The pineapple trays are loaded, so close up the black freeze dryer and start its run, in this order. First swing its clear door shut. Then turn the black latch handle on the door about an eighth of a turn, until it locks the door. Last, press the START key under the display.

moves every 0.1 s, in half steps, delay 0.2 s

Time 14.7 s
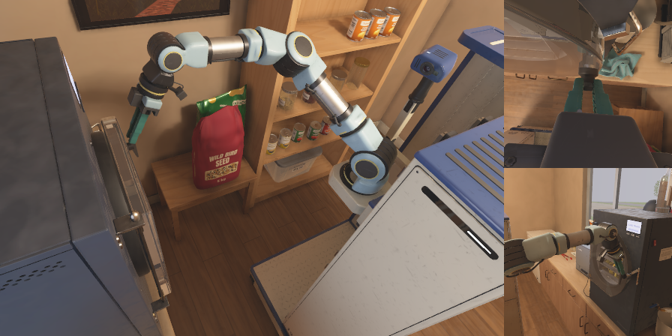C549 R435651396461588472453507588012e541610451

R498498506471500485500
R498498506471502485500
R499500504469502484500e479546513
R499500504469502484500
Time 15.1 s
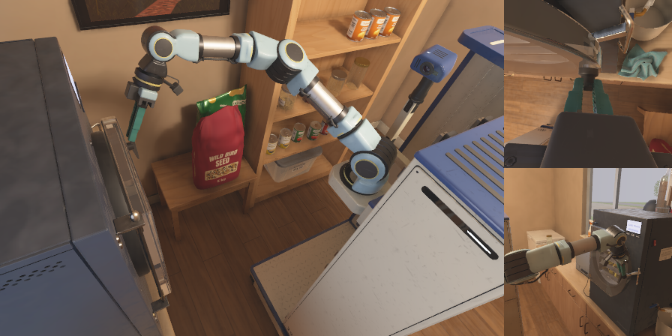C549 R435651398471584453455531584012e537618454

R499500504469500484500
R499500504471500485500
R499500504469500484500
R499500504471502485500
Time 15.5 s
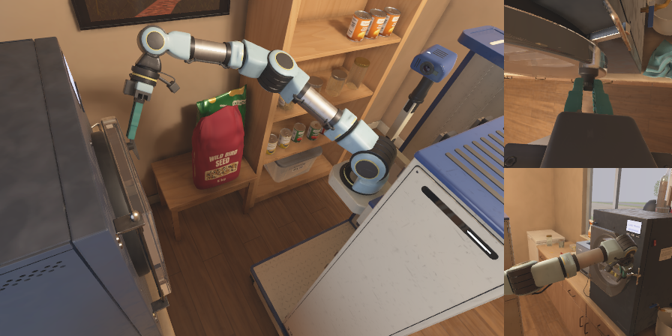C549 R434652399481574436460554574012e532627455

R499500504473502486500
R499498502476502489500
R499498502481502492500
R502498501489502495500
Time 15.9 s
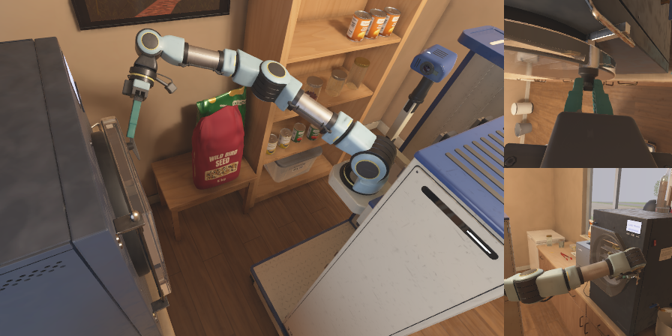C549 R434653399489561421468573561012e528635454

R502496501494500498500
hold
hold
R502496501496500499528
hold
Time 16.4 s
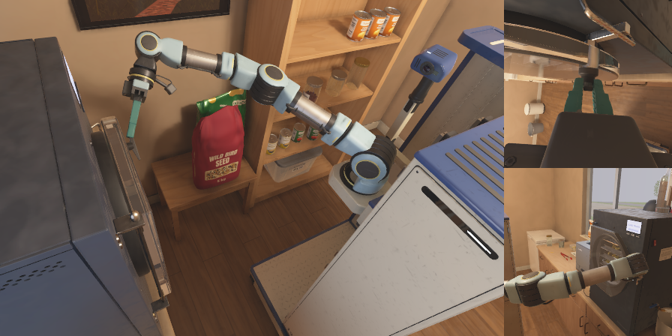C549 R434653399489559420469574559012e528636453

hold
hold
hold
hold
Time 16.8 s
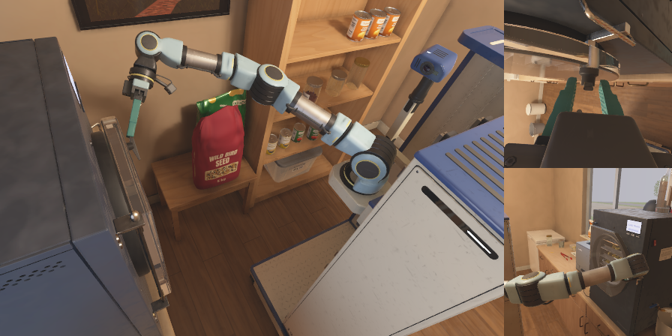C549 R434652400490558419469575558039e528637453

hold
hold
R501494502
R507484512
R515468521
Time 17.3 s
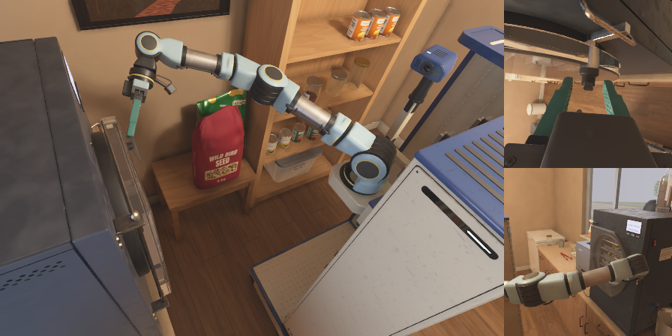C549 R434652400490558419469575558040e528637453

R523446522506502506500
R526428512513502512500e529450521
R528424496520502517500e533440514
R524432484526502518500e534436504
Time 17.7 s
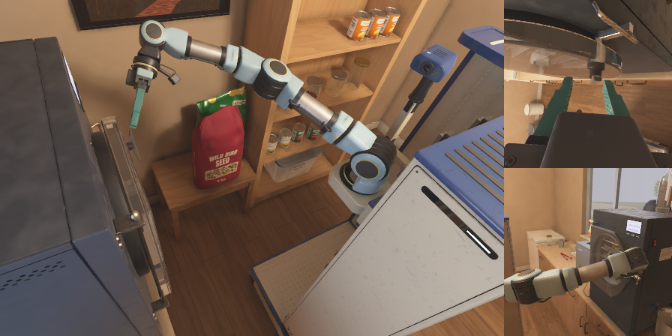C549 R438642404486561422467571562040e532630457

R519438479527502521500
R514444475527502523500
R511448472527504523500
R509450471527504521500
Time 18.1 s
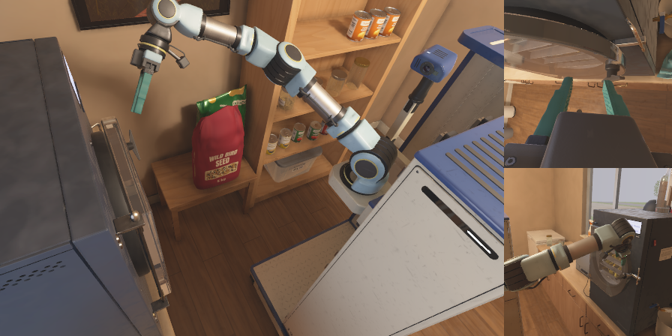C549 R442627399473573437457550576040e539616457

R507452469527502521500
R506450466527502523500
R504450466527504523500
R501450461525504520500
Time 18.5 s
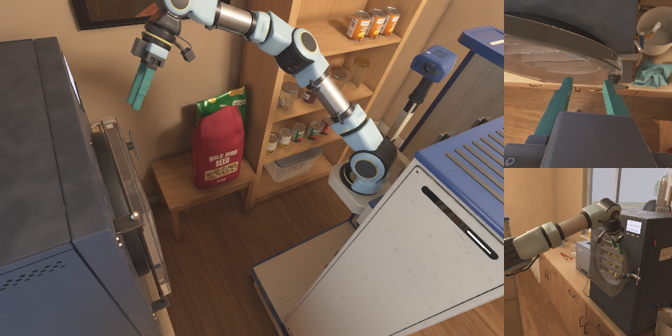C549 R443618393462578451453529583040e545603451

R495448455525502520500e506464445
R489450455523502520500
R485460460517502513500
R486472471510502509500
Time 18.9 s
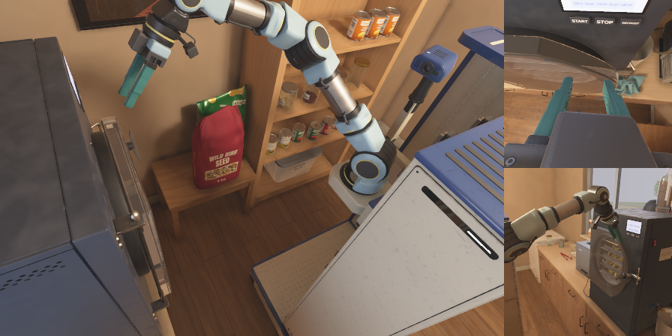C549 R441607383448579468452504588040e547595440

R490486484505502506500
hold
hold
R502498501500500500500
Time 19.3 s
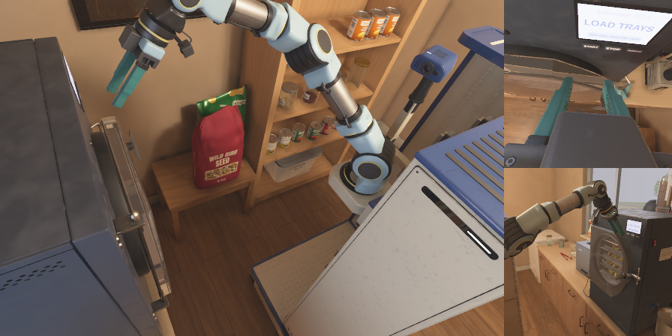C549 R439604380445579471453500588040e546594433

hold
R499500498500500500460
R488504492
R475508486
R470510482
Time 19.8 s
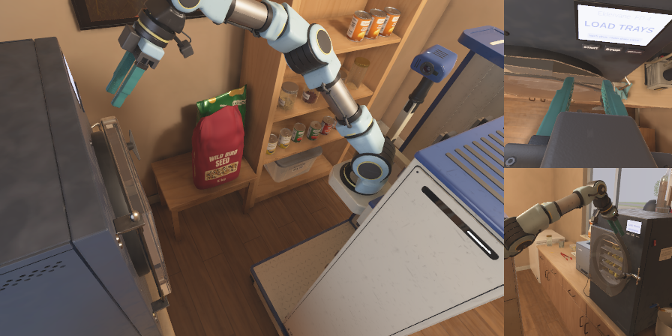C549 R438604379445579471453500588028e545594432

R470506482
R473502486
R478500489
R483498493
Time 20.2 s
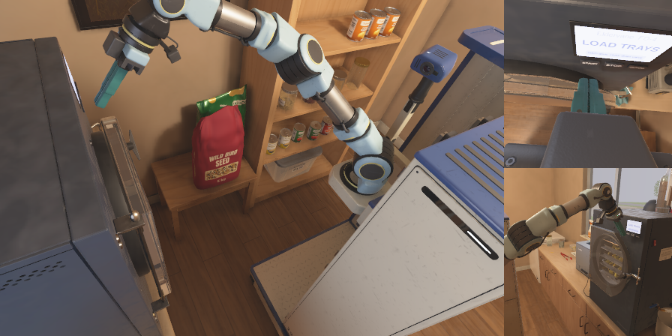C549 R431606376446579471453500588000e539598424

R488496492
R488498492
R489500495
R492498498
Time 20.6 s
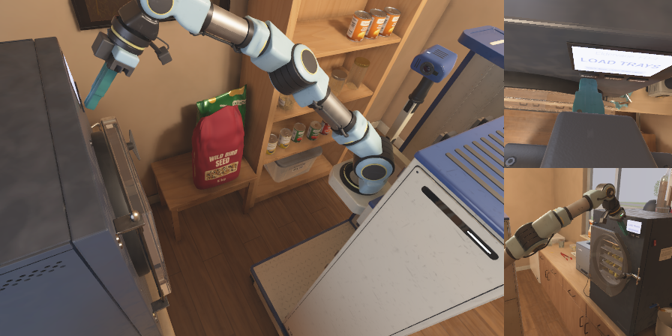C549 R428606374446579471453500588000e536601417

R498498499
R509496505
R521496513
R538492520
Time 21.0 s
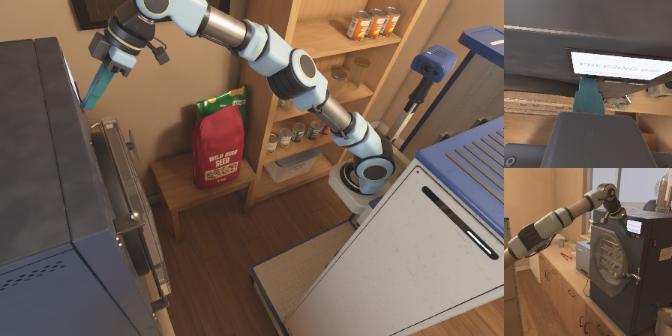C549 R428606374446579471453500588000e537601417

R547490523e535474569
R542488521e530480553
R529492515
R517494507
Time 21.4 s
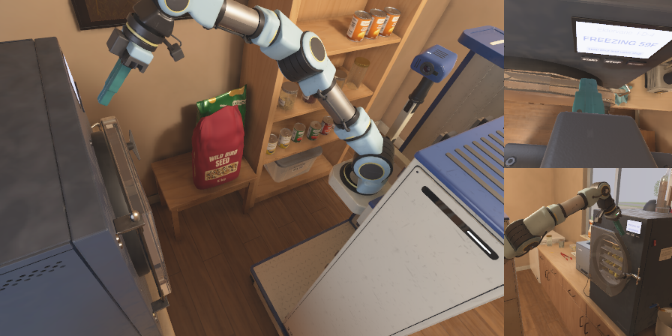C549 R436605378445579471453500588000e544596430

hold
hold
hold
R518494510502504494540
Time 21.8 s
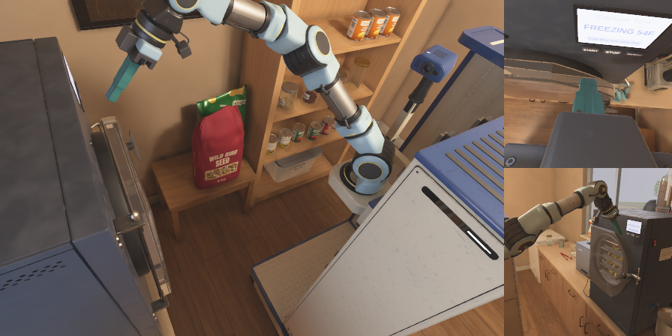C549 R438604379445579471453500588000e545594432

R536490519505508491540
R556484529506512487540
R570484538508516481540
R575482542508516480540e536472507
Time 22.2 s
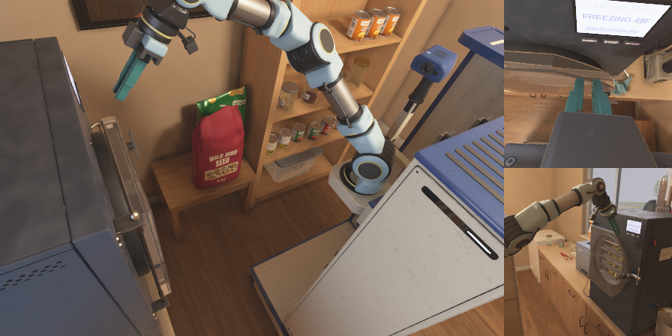C549 R444603383449582476458500591019e549591433

R570482538508516481540e532476505
R555486531507512485540e524482503
R540490520505508489534
R520496510
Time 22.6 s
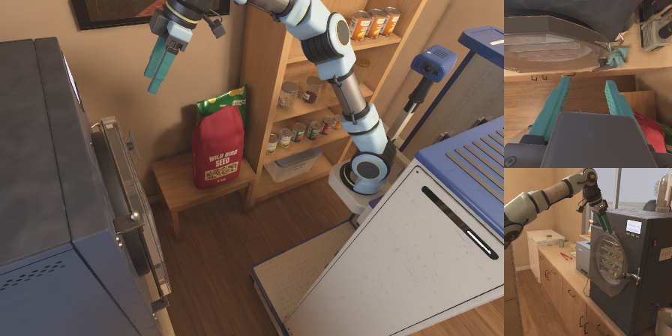C549 R459599391457589486468500595055e557585435

R508496502501502498500
hold
hold
hold
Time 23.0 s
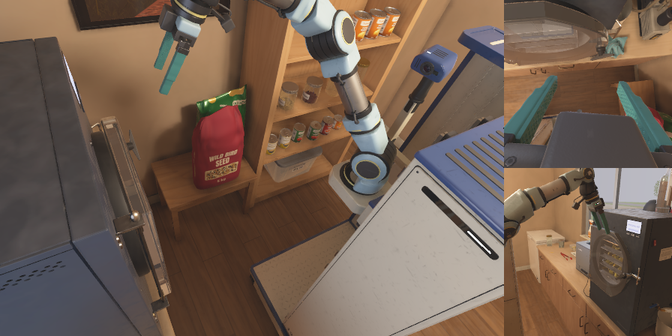C549 R461599392459591488470500596080e558584434

hold
hold
R502500501
hold
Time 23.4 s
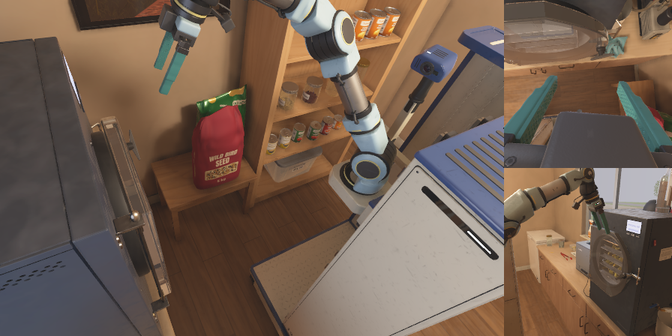C549 R461599392459591488470500596080e558584434

hold
hold
hold
hold
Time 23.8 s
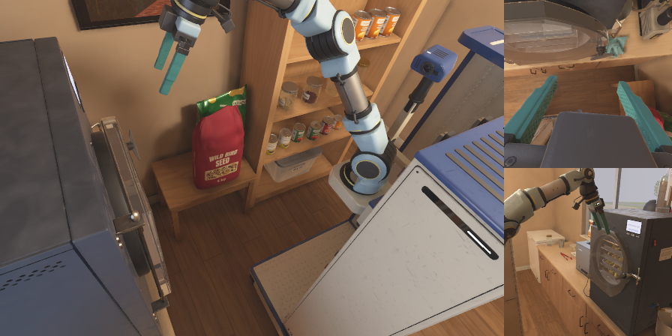C549 R461599392459591488470500596080e558584435

hold
hold
hold
hold
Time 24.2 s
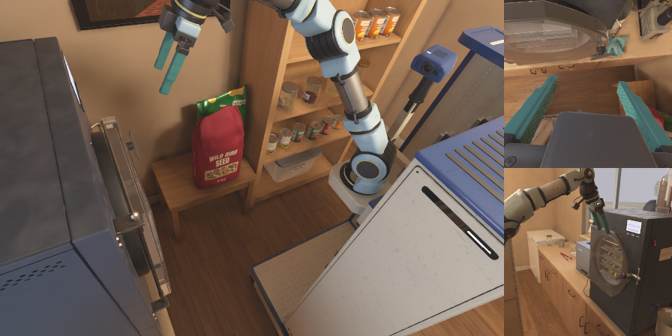C549 R461599392459591488470500596080e558584435

done
